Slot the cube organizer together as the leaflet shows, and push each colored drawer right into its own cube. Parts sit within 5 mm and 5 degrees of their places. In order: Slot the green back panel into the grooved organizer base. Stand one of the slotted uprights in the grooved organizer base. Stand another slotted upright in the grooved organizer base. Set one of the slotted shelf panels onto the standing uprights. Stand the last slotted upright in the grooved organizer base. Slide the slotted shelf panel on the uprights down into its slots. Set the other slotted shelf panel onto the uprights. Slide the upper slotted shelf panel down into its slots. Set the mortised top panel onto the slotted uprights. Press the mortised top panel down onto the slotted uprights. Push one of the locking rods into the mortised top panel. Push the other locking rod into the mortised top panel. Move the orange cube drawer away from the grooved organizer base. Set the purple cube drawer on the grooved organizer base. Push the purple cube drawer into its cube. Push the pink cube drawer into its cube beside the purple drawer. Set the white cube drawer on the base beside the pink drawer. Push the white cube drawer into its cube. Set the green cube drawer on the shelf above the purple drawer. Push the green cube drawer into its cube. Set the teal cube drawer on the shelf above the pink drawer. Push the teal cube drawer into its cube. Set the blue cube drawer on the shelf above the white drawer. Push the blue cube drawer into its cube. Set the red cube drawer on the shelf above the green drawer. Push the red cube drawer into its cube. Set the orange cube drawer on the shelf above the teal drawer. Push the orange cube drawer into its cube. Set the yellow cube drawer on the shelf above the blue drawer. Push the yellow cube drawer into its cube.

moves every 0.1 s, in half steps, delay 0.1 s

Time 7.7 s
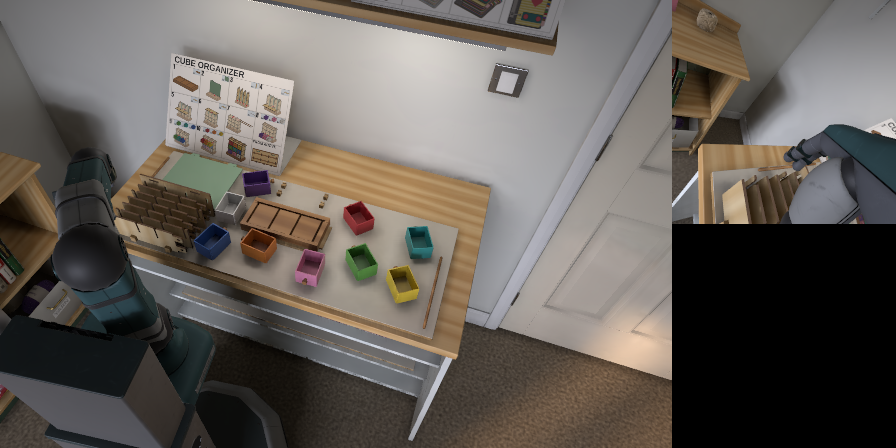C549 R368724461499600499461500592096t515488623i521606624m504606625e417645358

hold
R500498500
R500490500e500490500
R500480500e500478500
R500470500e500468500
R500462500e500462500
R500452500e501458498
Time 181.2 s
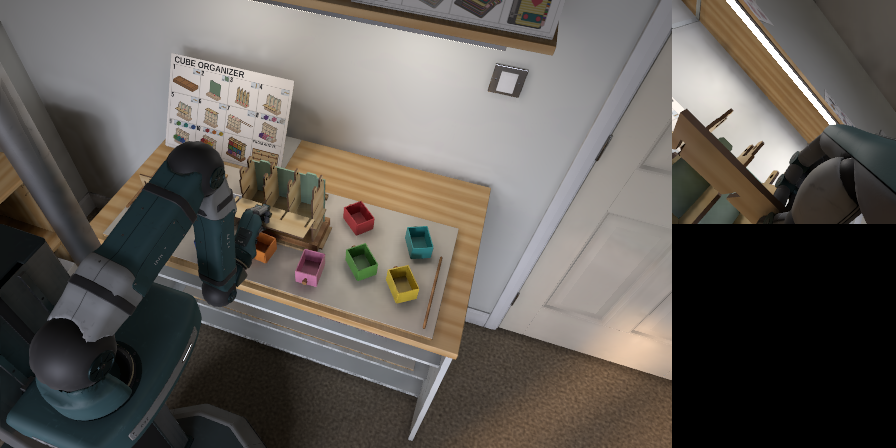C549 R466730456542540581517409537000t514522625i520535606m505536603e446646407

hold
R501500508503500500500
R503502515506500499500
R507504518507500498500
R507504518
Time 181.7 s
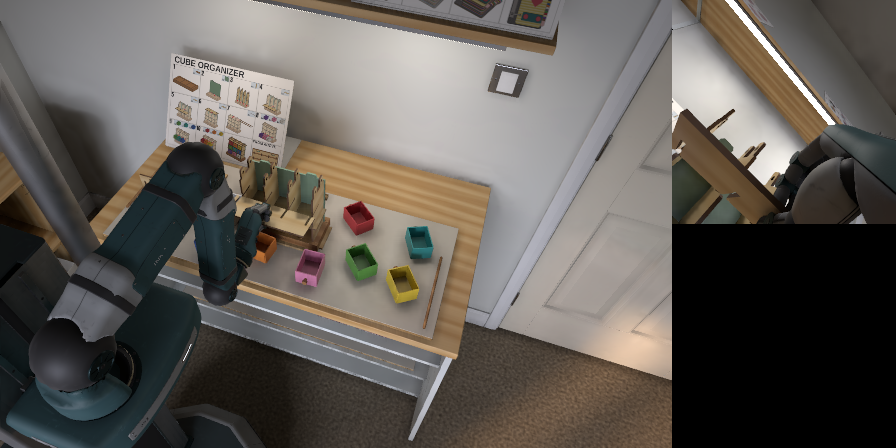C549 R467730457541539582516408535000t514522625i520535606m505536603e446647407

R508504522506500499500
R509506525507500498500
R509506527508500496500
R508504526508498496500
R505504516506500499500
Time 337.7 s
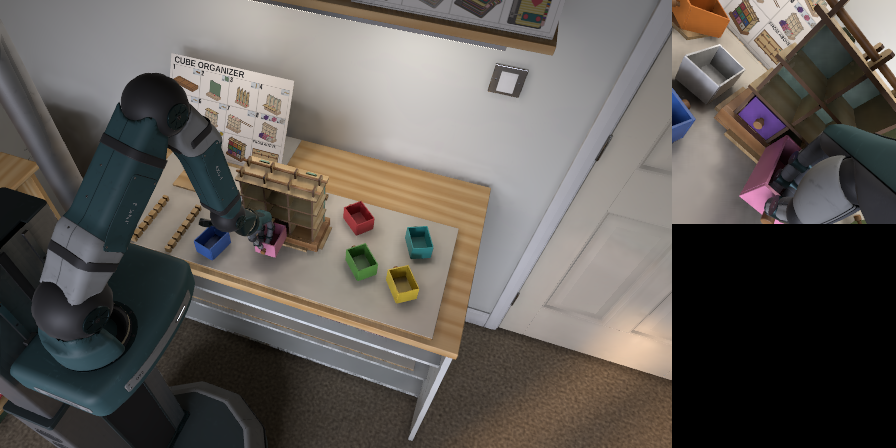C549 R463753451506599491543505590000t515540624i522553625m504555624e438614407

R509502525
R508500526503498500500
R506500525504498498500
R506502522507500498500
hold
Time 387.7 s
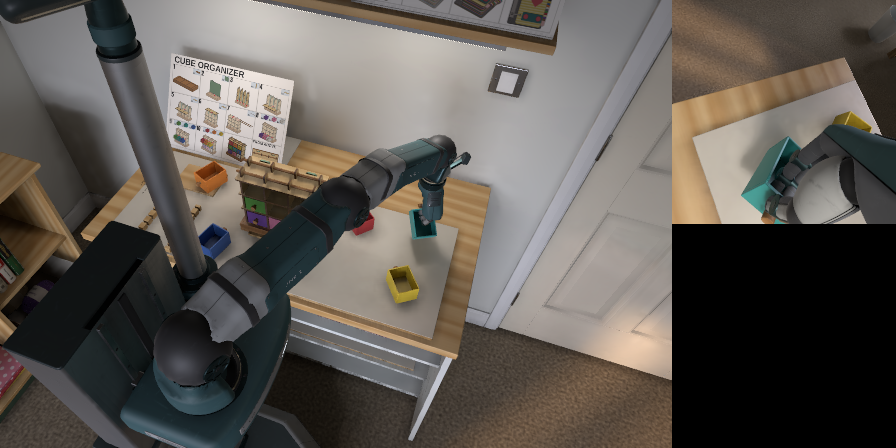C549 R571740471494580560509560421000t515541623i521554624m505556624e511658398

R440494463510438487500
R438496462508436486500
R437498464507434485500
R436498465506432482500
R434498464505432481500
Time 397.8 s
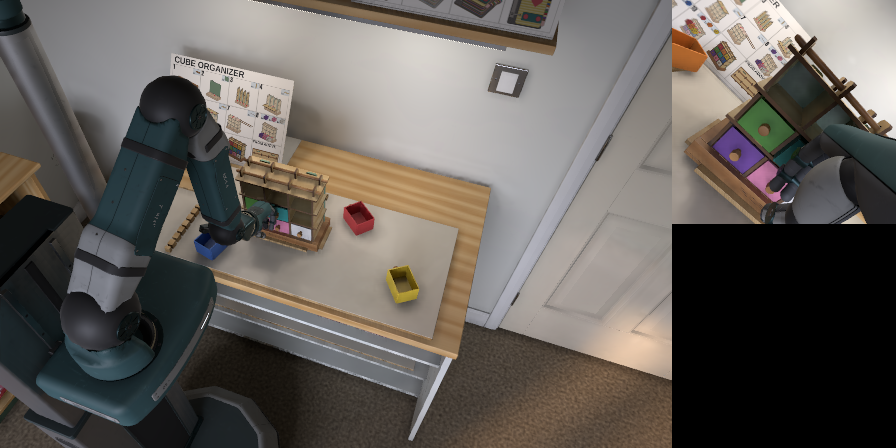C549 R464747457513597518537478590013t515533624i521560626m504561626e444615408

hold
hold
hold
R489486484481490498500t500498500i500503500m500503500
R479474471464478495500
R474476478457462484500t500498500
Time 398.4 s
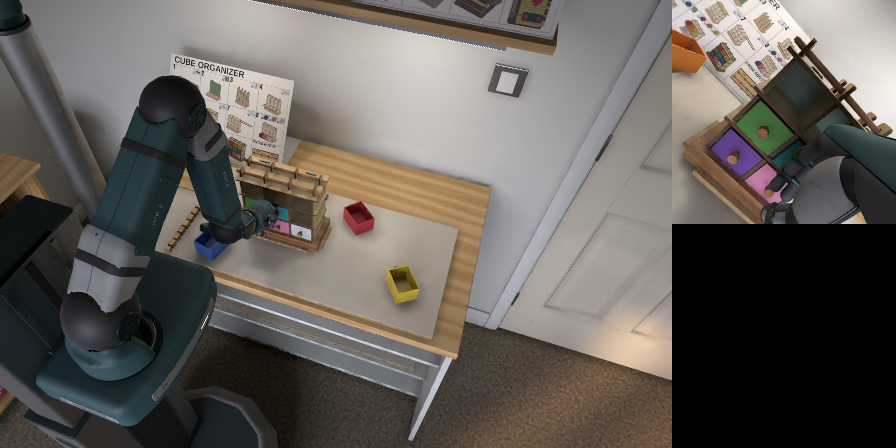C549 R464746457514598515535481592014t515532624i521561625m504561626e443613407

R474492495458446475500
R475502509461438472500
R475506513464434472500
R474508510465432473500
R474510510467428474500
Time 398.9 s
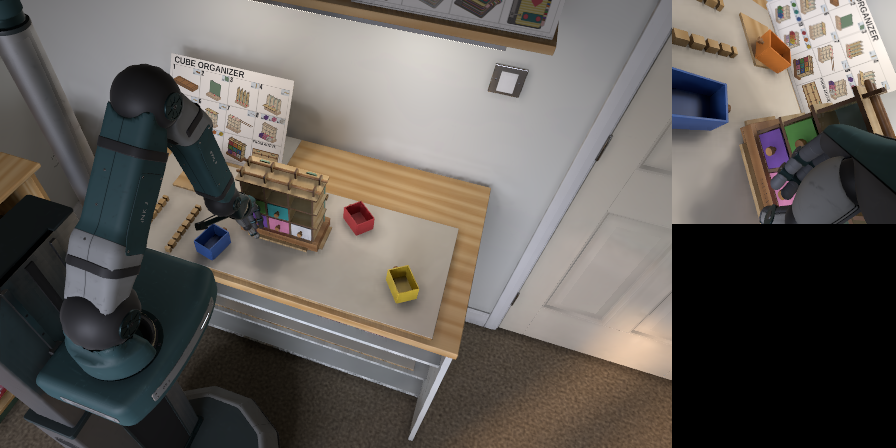C549 R458744455537592489482518597018t515530624i521563626m504564626e435607404

R476510512468428475500
R475508509472428478500
R475508506473426479500
R477508507472426481500
R478510508472426484500
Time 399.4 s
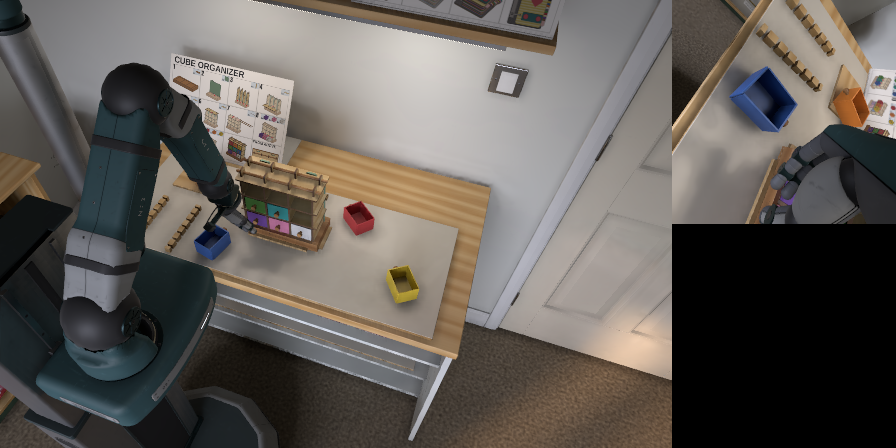C549 R452746457560580499435550558018t515530624i521563626m504564626e431610408

R479508507474426485500
R481508505476426489500
R482506504475426490500
R484506505476426492500
R485506506478426496500
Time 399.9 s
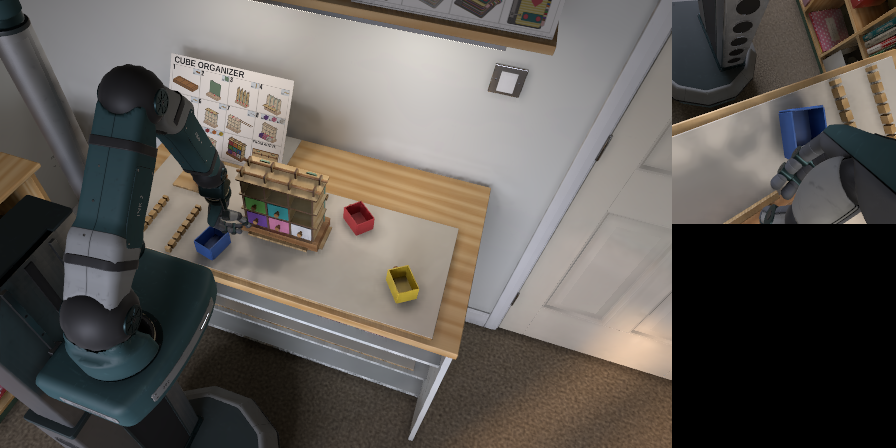C549 R448748460561575524424564493018t515530624i521563626m504564626e428613411

R485506506478428498500
R487506507477428500500
R488506509478428503500
R488506509481432505500
R492504504488458503500
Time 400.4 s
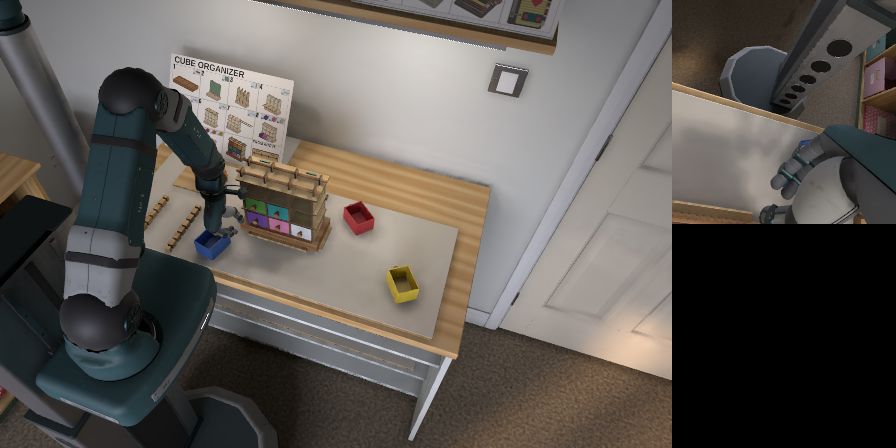C549 R444750462541581541444558441018t515530624i521563626m504564626e427616414

R497500500496484502500
R500500500
hold
B499500500
B491500500
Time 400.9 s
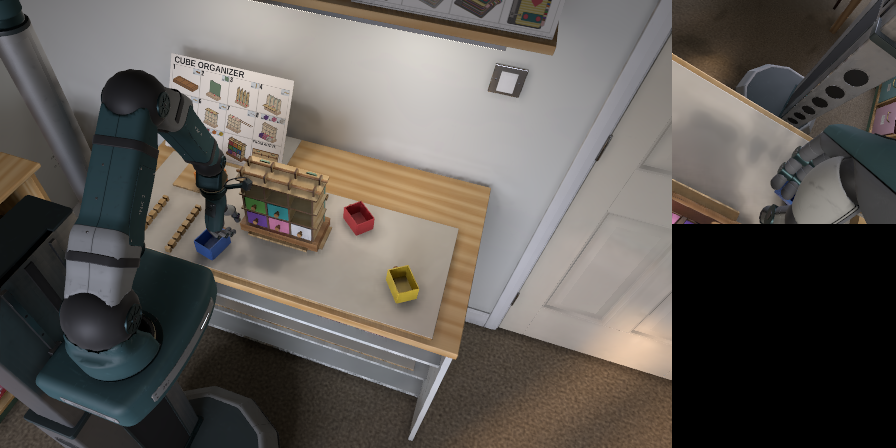C549 R442751463531584544456554428018t515530624i521563626m504564626e427617415

B478500500
B470500499
B474500499
B486500499
hold
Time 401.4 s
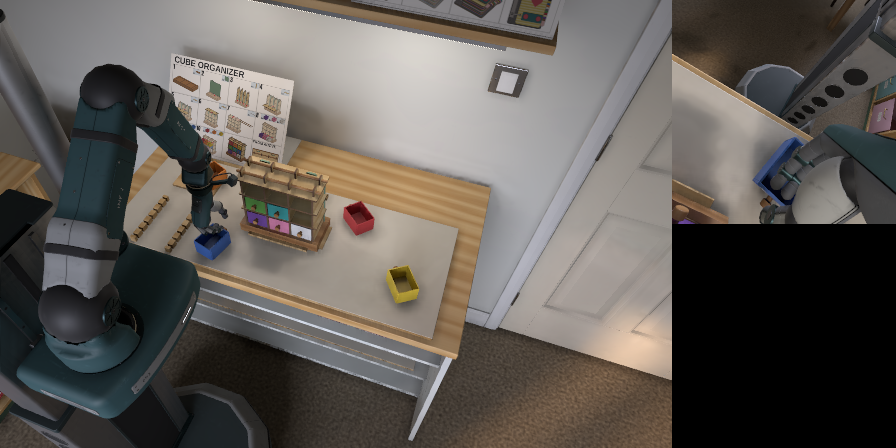C549 R432751467532584544456554428018t515530624i521563626m504564626e417617418

hold
hold
hold
hold
hold
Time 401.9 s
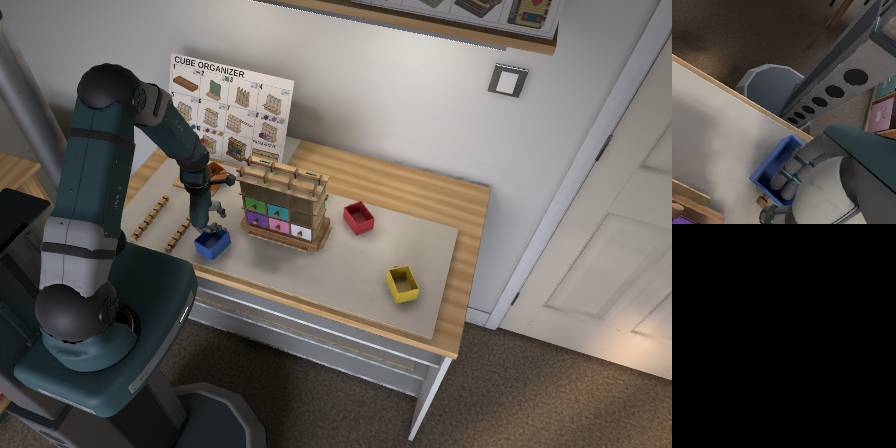C549 R432751467532584544456554428018t515530624i521563626m504564626e417617419

hold
hold
R500524500
R500548500
R500552500
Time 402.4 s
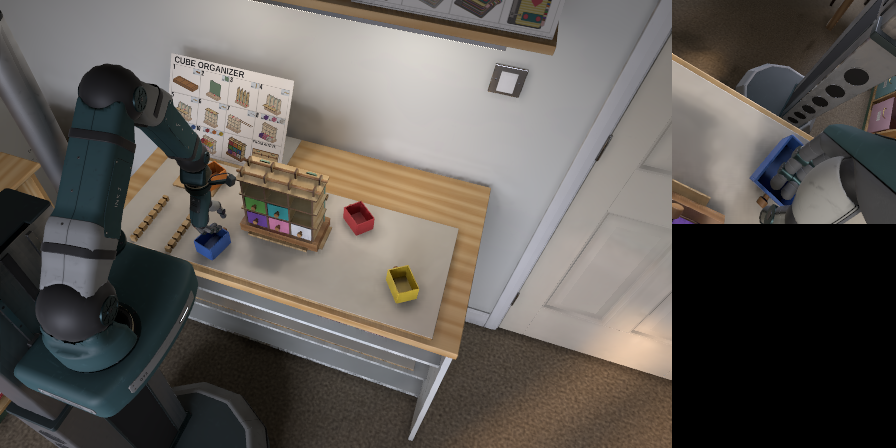C549 R432754466532584544455554428018t515530624i521563626m504564626e417620421

R500540500
R500522497
hold
hold
hold
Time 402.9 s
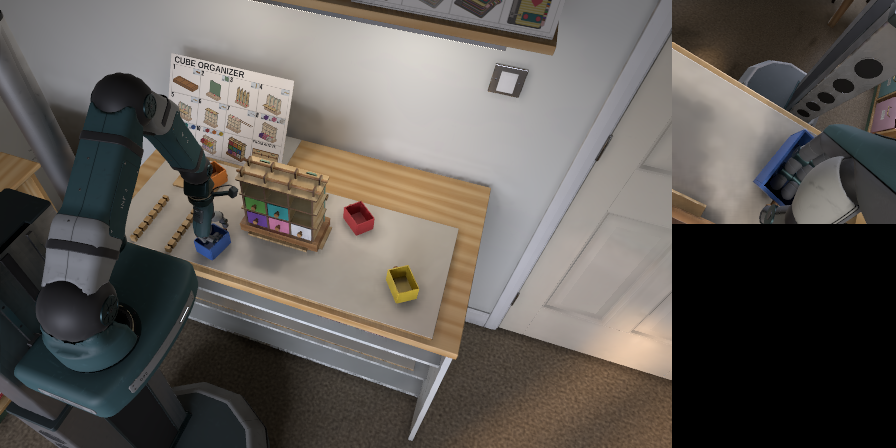C549 R432761467532584544456554428018t515530624i521563626m504564626e417624424

Rt500506500i500494500m500494500
hold
Ri500494500m500494500
Rt500505500i500494500m500494500
Rt500505500i500494500m500494500
Rt500501499i500498499m500499499
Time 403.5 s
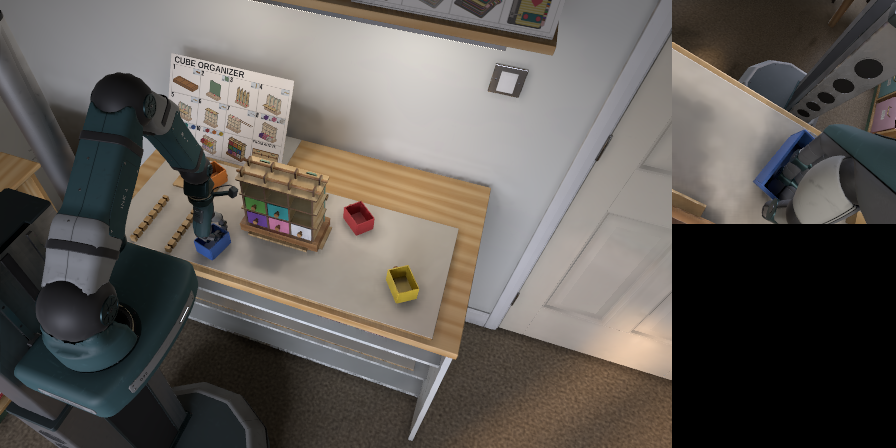C549 R432761467532584544456554428006t515536625i521556626m504557626e417624424

Rt501507497i500496498m500498498
Rt501514495i500493496m500497497
Rt502517494i499490496m500495498
hold
Ri499492497
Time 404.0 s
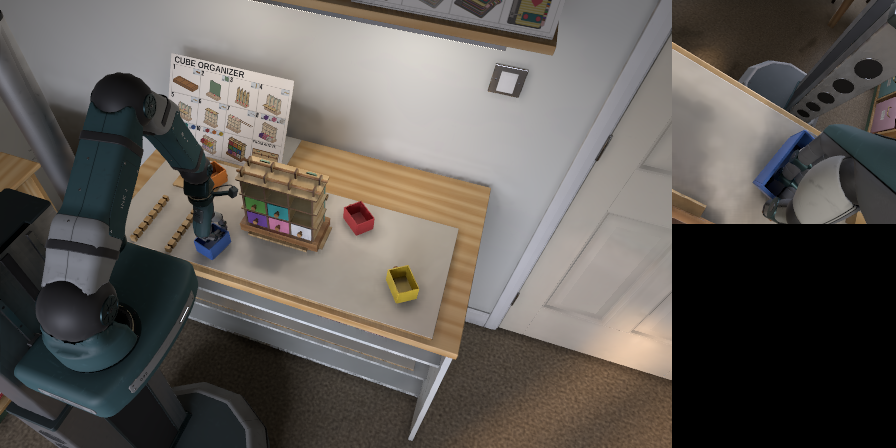C549 R432761466532584543456554428003t515537624i520554625m504556625e418624424

R500500500500500500500
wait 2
R499484502
R499464502
R500448500
R501438498
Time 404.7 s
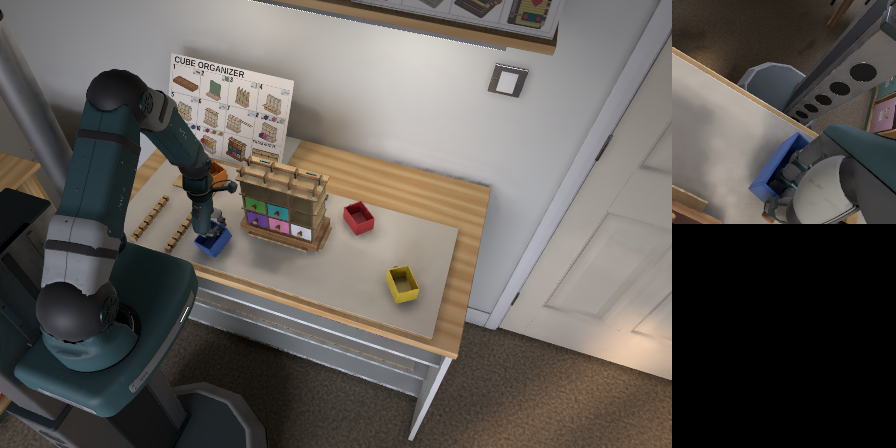C549 R432756467532584543456554428000t515540623i521554625m504555625e417622422

R500424500t501512496i500491497m501495498
R500418500
R498446499
R500480500
hold
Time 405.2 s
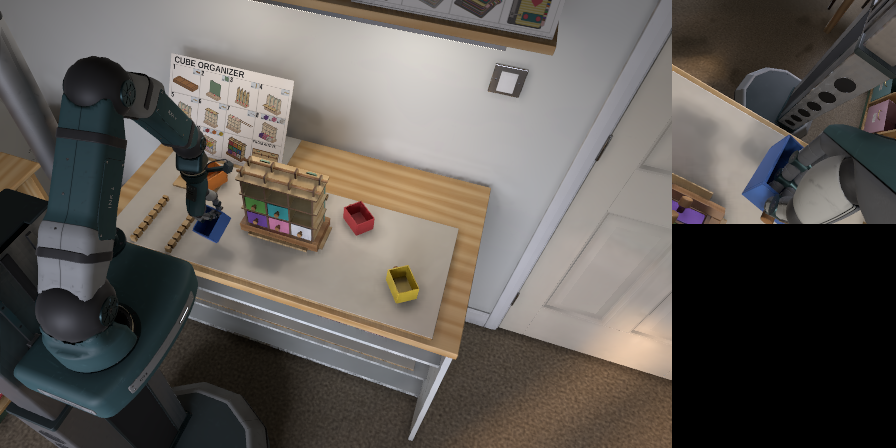C549 R432740466532584544456554428000t515540624i521554625m505555626e416610413

hold
B501500500
B509500500
B524500500
B540500500
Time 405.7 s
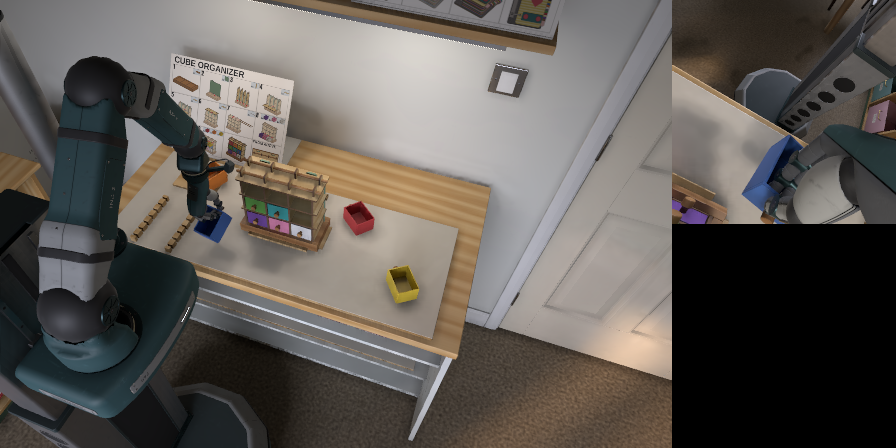C549 R435740465532584543456554428000t515540624i521554625m505555626e420610411

B549500500
B551500501
B545500501
B534500501
B517500500
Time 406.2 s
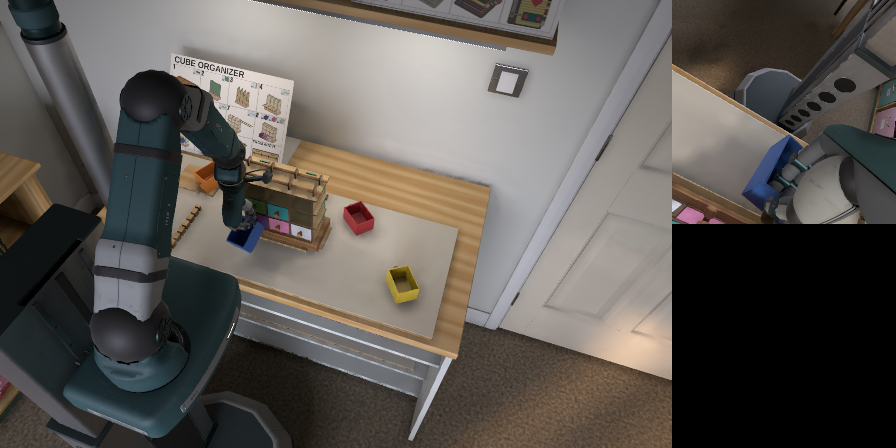C549 R458740457531584544456554428000t515540624i521554625m505555626e442610404

hold
hold
Ri499491496m500494496
hold
hold
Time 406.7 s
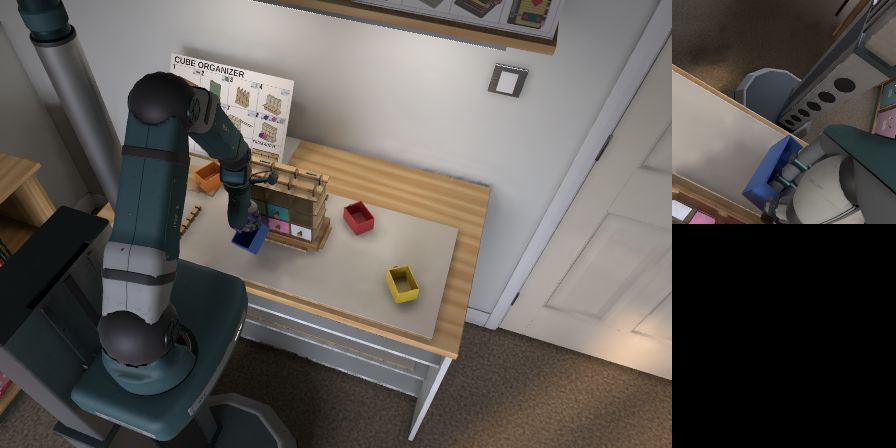C549 R459740457532584544456554428000t515540624i521553625m505554625e443610403

hold
R501494486505528496500i499492497m500496498
R504490472512556494500
R504488465516570495500
R504488465515570497500
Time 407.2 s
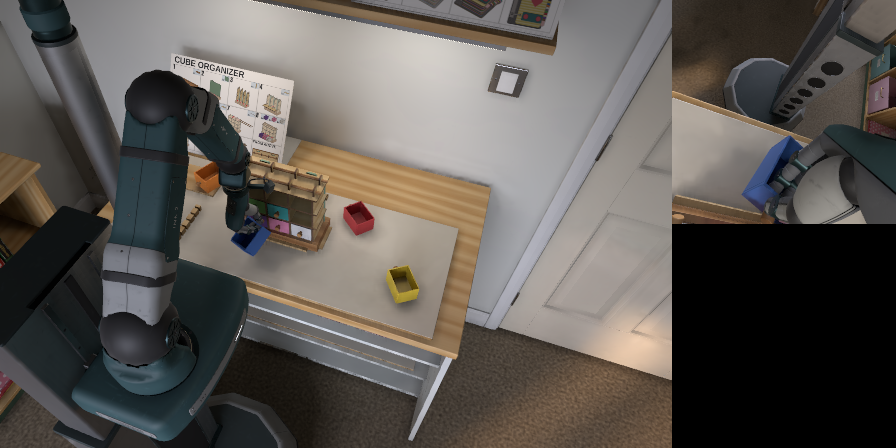C549 R460738452547580537437560450000t515540624i521553625m504554624e442607400

R506488466516570499500
R506488469516572502500
R506488469516572502500
R508488471516572505500
R509488472518574506500
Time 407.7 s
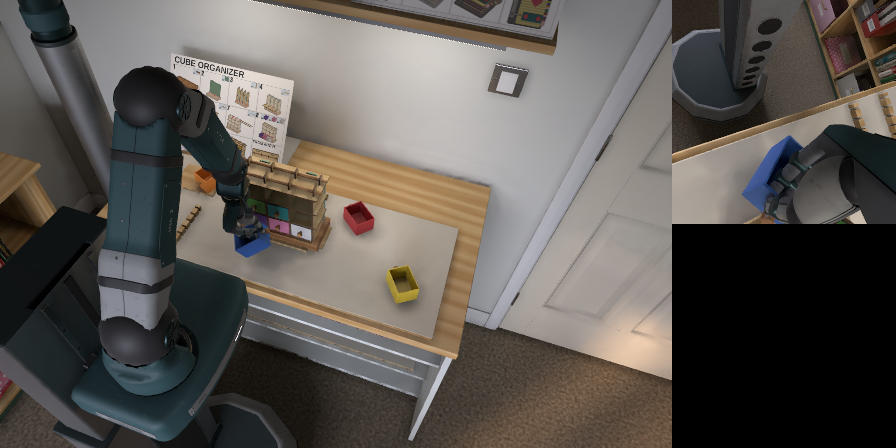C549 R462735444562577514422562501000t515540624i521553625m504554624e442602394

R511488476518574509500
R513492483517574511500
R517496491519572512500
R521502499519572512500
R524504506519570515500
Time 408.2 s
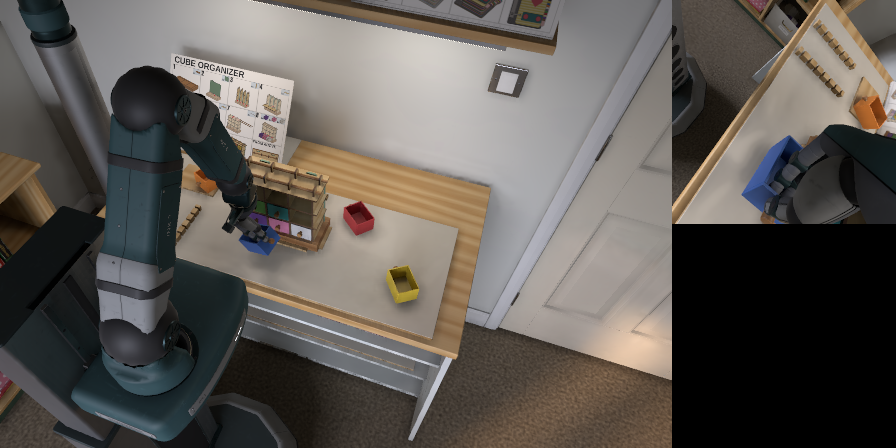C549 R466734438553583484442549565000t515540624i521553625m504554624e445598388

R527504508519570515500
R527504508521570516500
R528506506522570517500
R528506506522568517500
R528506504524568518500
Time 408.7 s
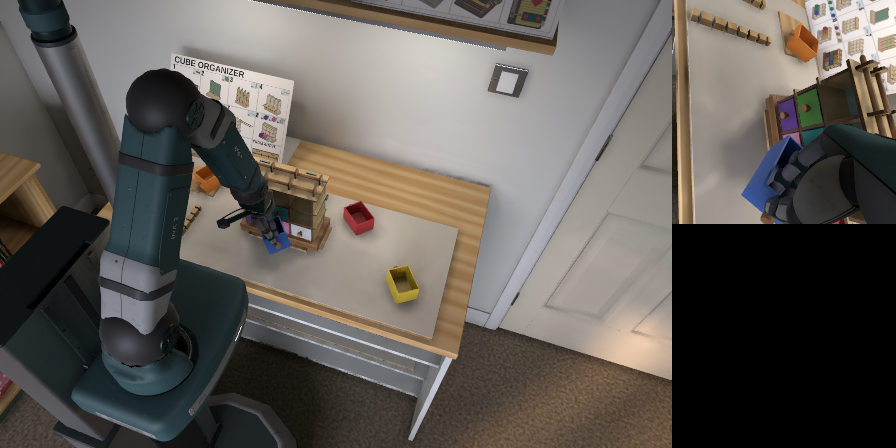C549 R472735440526593475490529595000t515540624i521553625m504554624e450599388

R528506504525568520500t502513495m500496499
R529506502527566521500
R526506502525560520500
R517504501516538512500
hold
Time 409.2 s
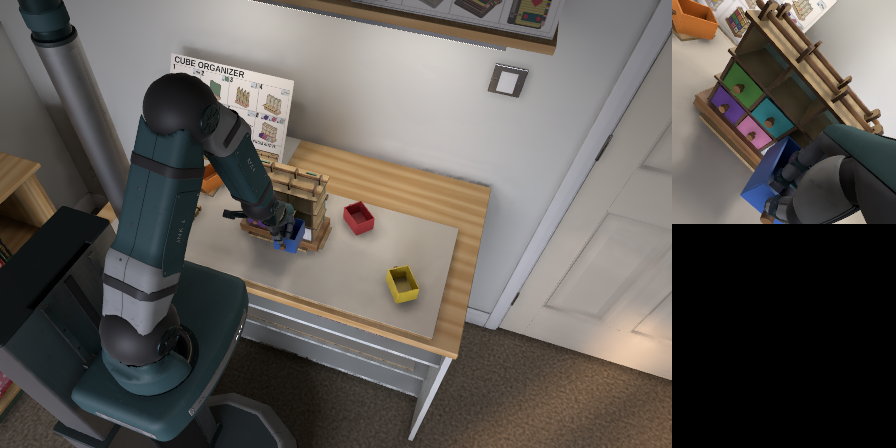C549 R477737441499599488538511592000t515540624i521553625m504555625e454601388

hold
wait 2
R501498498
R501500498
R501500498
R501500498
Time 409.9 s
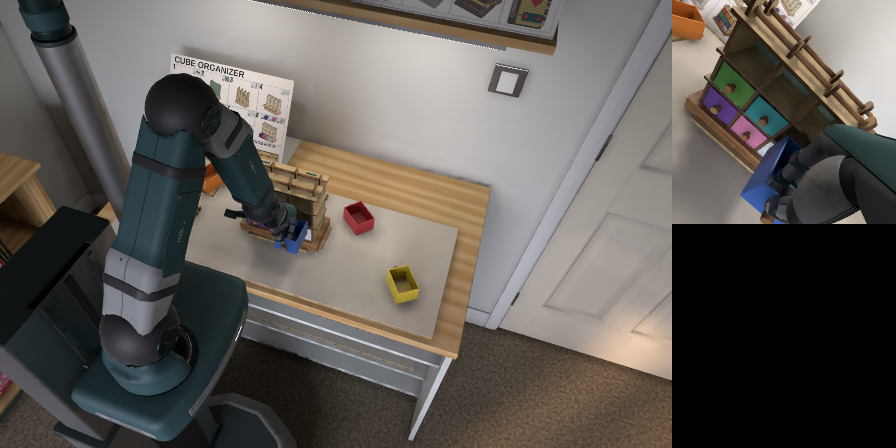C549 R477737441499599488539511592000t515540624i521553625m504555625e454601388

hold
hold
R504504511507500498500
R508508522511500496500
R509506527508498496500
R509502527
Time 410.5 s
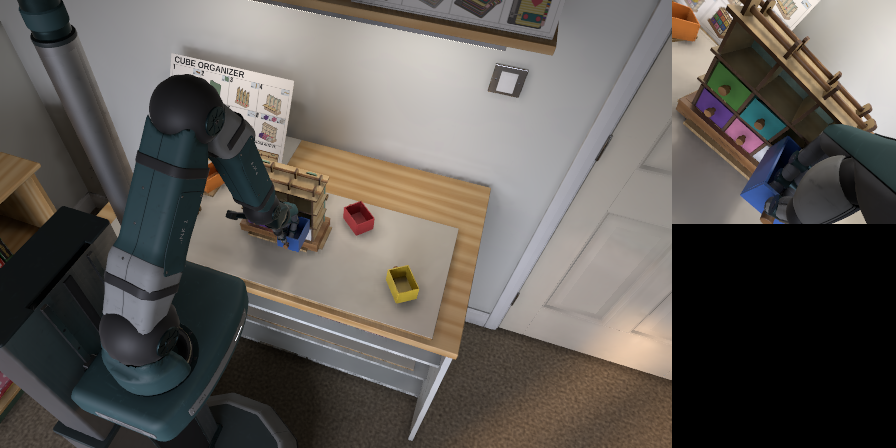C549 R479738445502600493539506592000t515540624i521553625m504555625e455603390

R507502523
R507502523504500498500
R507502523507500498500
R506504522508500496500
R503502512507500498500
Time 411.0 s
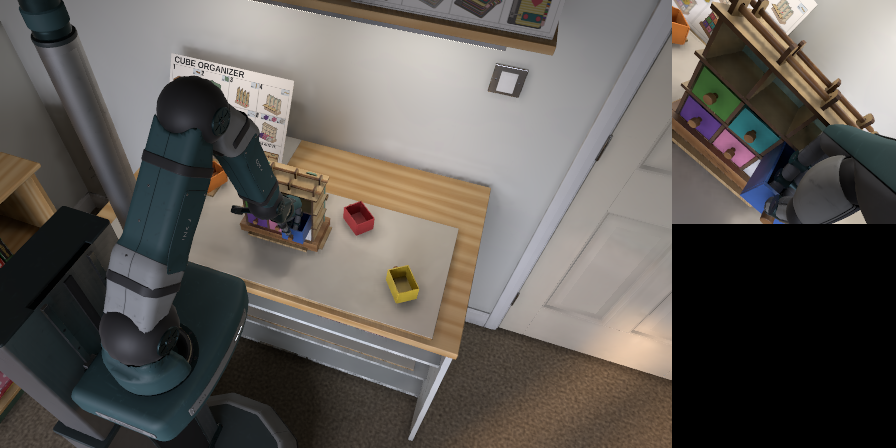C549 R481739451503600496538503592000t515540624i521553625m504555625e456605393

hold
R500500500
hold
Rt502509497i499493497m500496498
Rt501503499i500498499m500499499
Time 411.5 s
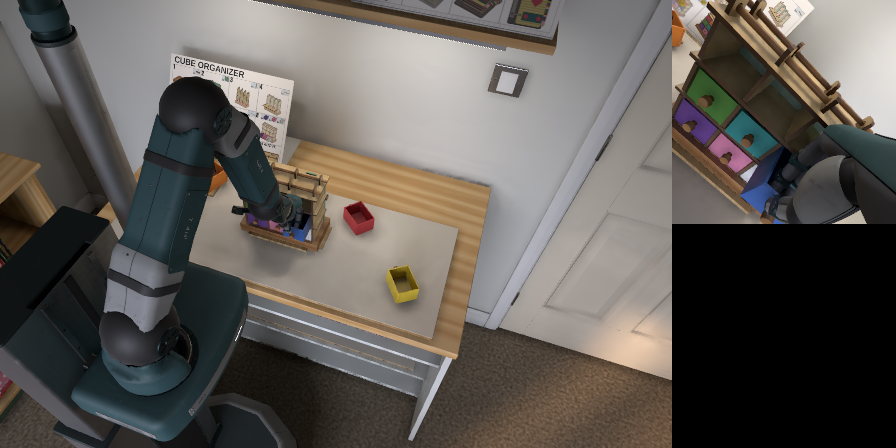C549 R481739452504600498538500592000t515540624i521553625m504555625e457606394

Rt500499500i500501500m500501500
Rt500497500i500503500m500504500
Rt500496500i500504500m500505500
Ri500504500
hold
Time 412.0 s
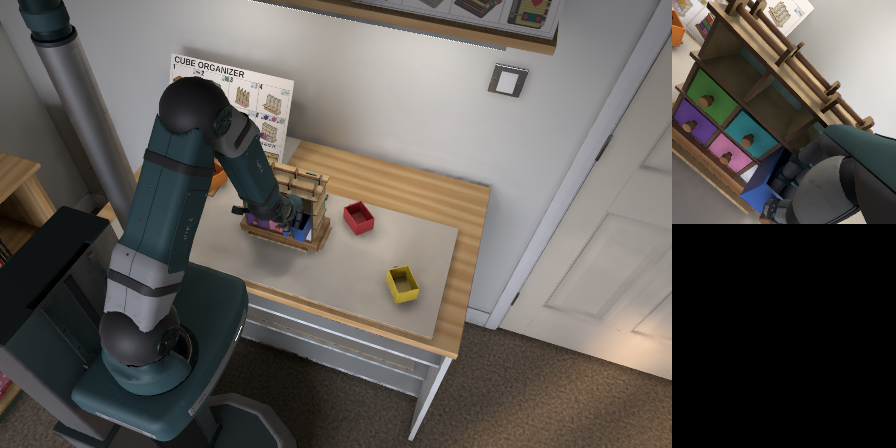C549 R481739452504600498538500592007t515536624i521557625m504559625e457606394

Rt500499500
R498496499
R496478489
R490462477
R478468450501498498500i500501500m500501500
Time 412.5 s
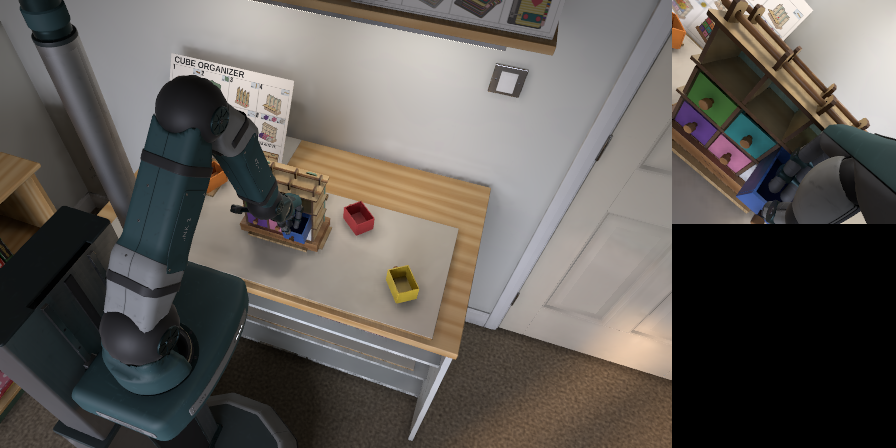C549 R480735450504600498538500592010t515535624i521559625m504560625e455602390

R470490428t500499500
R472526435502498497500i500501500
R482560458504500498500t500498500i500501500
R492586481504500498500
R498592493504500498500
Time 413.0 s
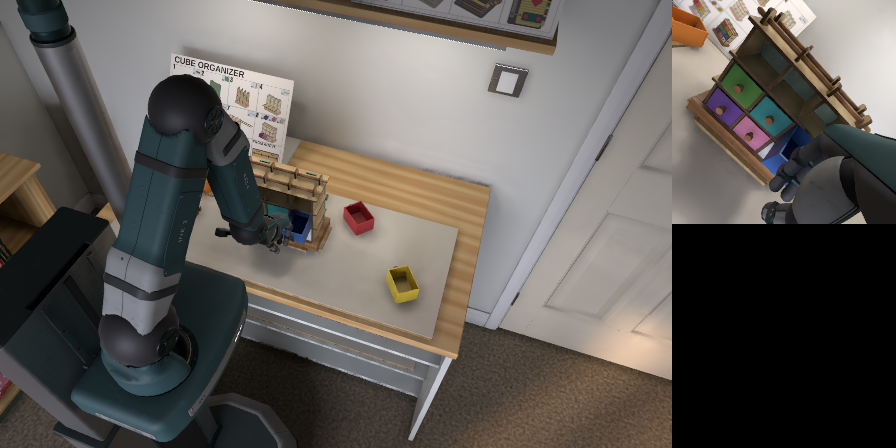C549 R475744437506600501537497593012t515533624i521560625m504561625e457606394

R500562497t500500501
R500524497
hold
hold
R503498512507500498500
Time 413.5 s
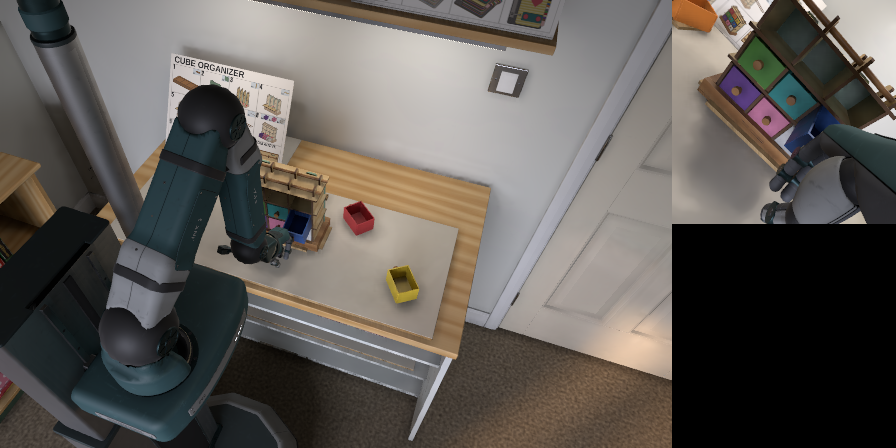C549 R475752437507600502537495593013t515533625i521560625m504561625e460613400

R507492523514500495500
R508486529514500495500
R510480533511500496500
R511482534508500496500m500503501
R511486531507500498500m500501500
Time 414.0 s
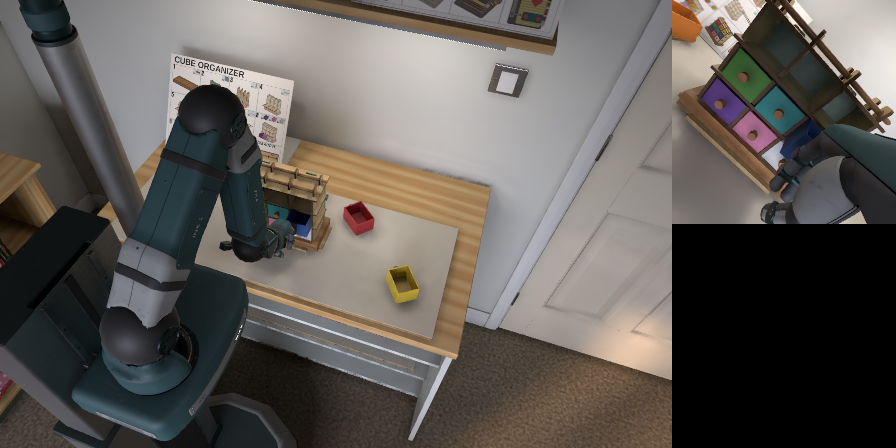C549 R477749443511599512537485592012t515533625i521560625m504561625e460614401

R510492533507500498500
R511494534508500499500
R509496527507500498500
R507496521507500498500
hold
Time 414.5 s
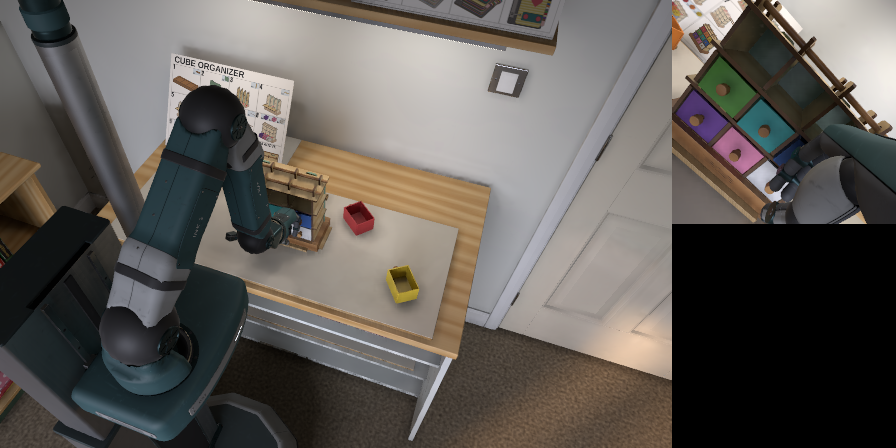C549 R480747452513597518537478590013t515533625i521560625m504561625e460615402

hold
R500500500
hold
R500498497498502503500t500497499i500503500m500502500
R499484482489508514500
R500472467482520527500t500497500
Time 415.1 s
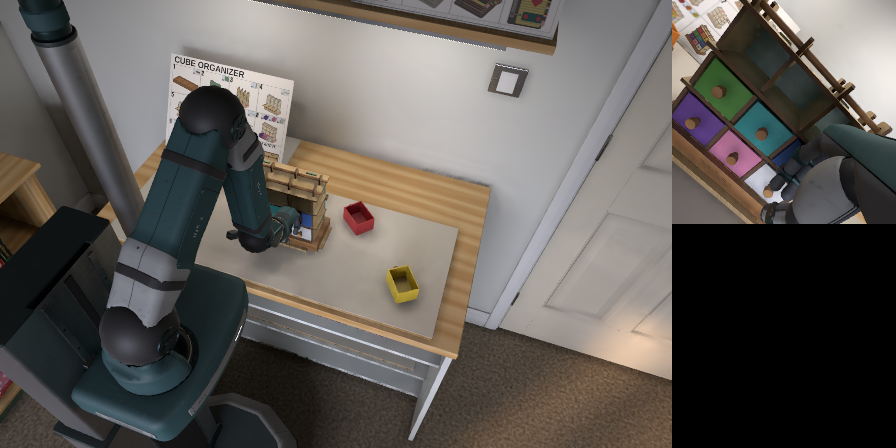C549 R480746451510598515540482590016t515532624i521562625m504563625e459613400

R511476470486536537500
R521490483492550542500
R529502495498558544500
R533506500501564544500
R538508504501566544500
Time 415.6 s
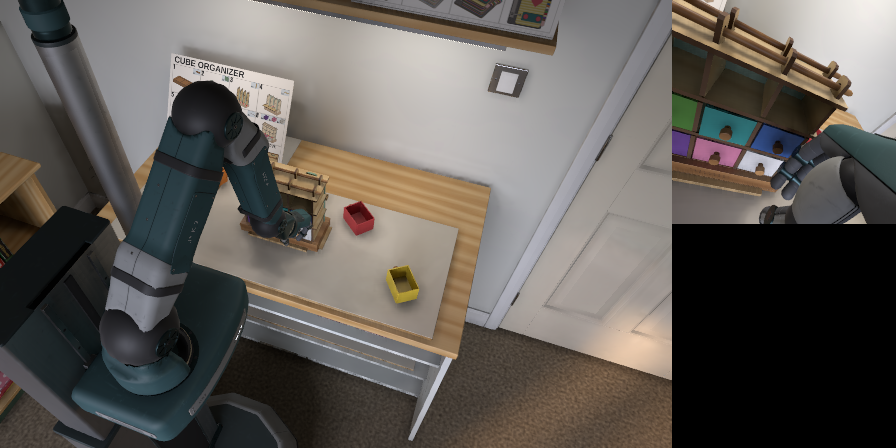C549 R483744447481597512573506568019t515530625i521563625m504563625e460608394

R547510511501568541500
R560512521501570538500
R569512528502570537500
R571512532500570536500
R573514534499570534500
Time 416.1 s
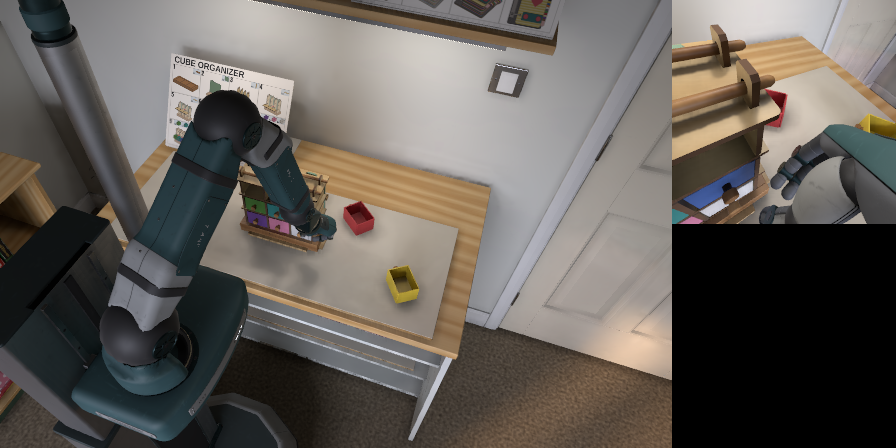C549 R496746453461585534592537513019t515530625i521563625m504563625e467612395

R572514538498570532500
R571512542498568529500
R564510555495560526500
R557508570489554524500
R553506589486548525500
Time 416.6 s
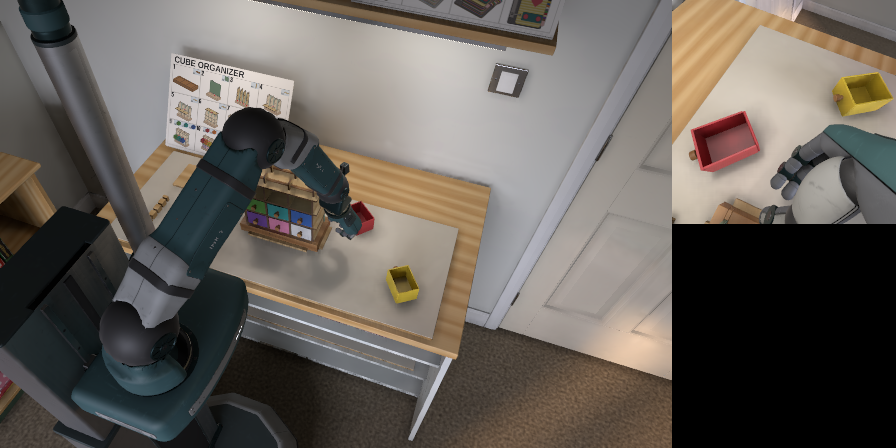C549 R513749466465577554570559461019t515530625i521563625m504563625e475623400

R548506595484542521500
R538504585485532516500
R530500572489526511500
R527498564490524510500
R518500545492518507500
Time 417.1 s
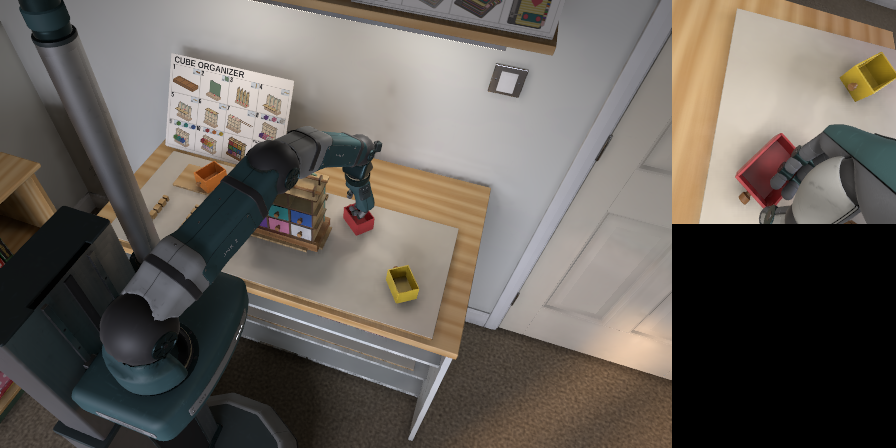C549 R525750489471579553541561432019t515530625i521563625m504563625e480655412

R508500522
hold
hold
hold
hold
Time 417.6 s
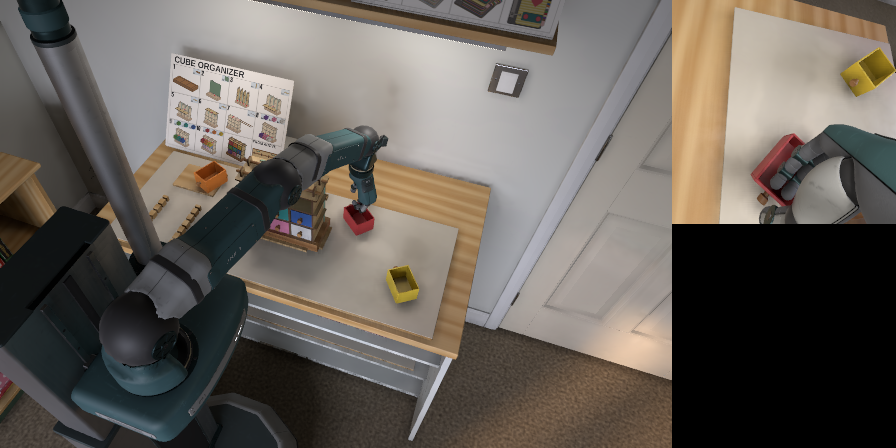C549 R526751492472580553538560430019t515530625i521563625m504563625e480661413

R500524500
R498548499500502500500
R499554502
R500540503
R500522500
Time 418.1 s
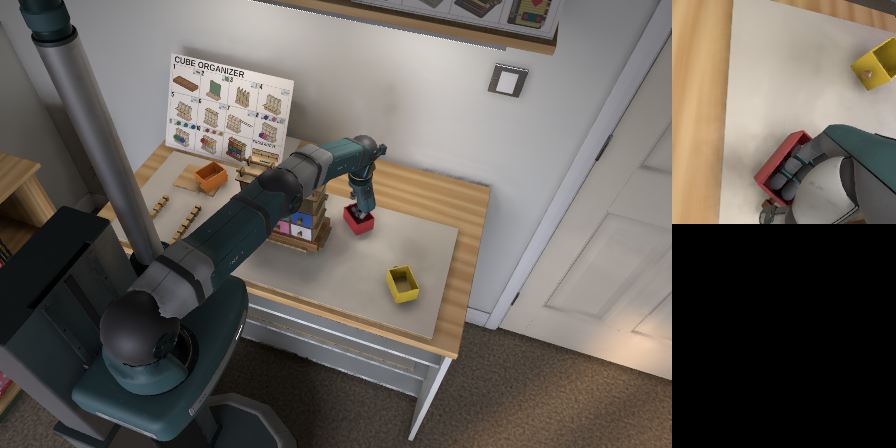C549 R526759492472580553537560429019t515530625i521563625m504563625e480668414

hold
hold
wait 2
Rt500506500i500496500m500496500
hold
Rt500506500i500495500m500496500
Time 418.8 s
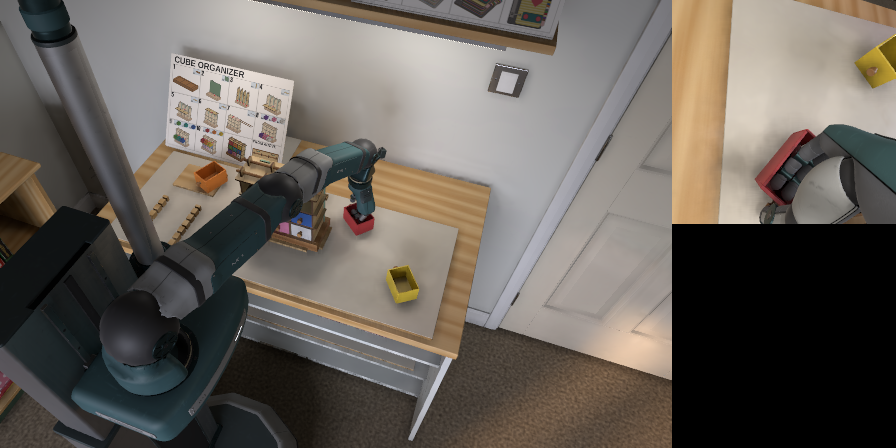C549 R526761492472580554537560429012t515534625i521561625m504561625e480671414

Rt500505500i500495500m500495500
Rt500505500i500495500
Rt500500499i500497500m501500500
Rt501507498i500497499m500499499
Rt501513495i499494497m500497498
Rt502517494i499491496m500496498
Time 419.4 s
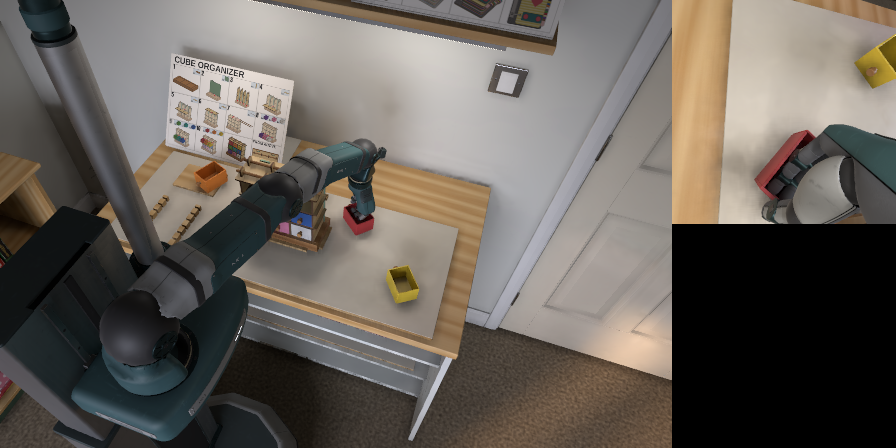C549 R526761492472580553537560429006t515536625i521557626m504558625e480671414

hold
Rm500495498
hold
hold
R498484499
R498464499
